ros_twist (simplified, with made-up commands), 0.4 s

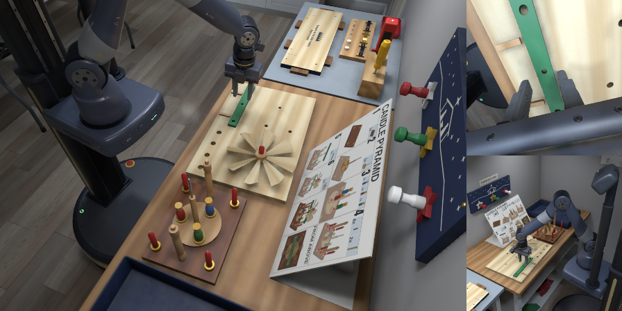R 400 290 72, -2 -1 -100, 98 19 -2, 39. Base. Camera 811 -456 774, -33 55 -77, 86 51 0

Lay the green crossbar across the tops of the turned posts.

twist: {linear: {x: -0.001, y: 0.008, z: -0.077}, angular: {x: 0.01, y: 0.10, z: 0.00}}
gripper: {position: 0.039}
cmd_vel: {linear: {x: 0.000, y: 0.000}, angular: {z: 0.000}}
